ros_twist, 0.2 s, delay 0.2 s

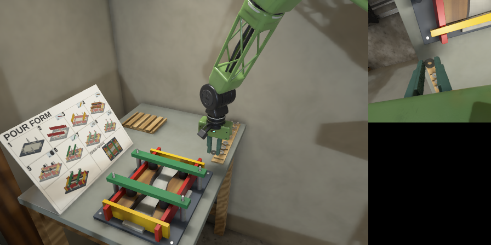R 921 -52 80, 0 0 -100, 90 43 0, 22. Base. Camera 417 516 663, 66 -55 -51, -65 -76 0

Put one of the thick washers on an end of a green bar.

twist: {linear: {x: -0.074, y: 0.178, z: 0.091}, angular: {x: 0.00, y: 0.00, z: 0.00}}
gripper: {position: 0.000}
cmd_vel: {linear: {x: 0.000, y: 0.000}, angular: {z: 0.00}}
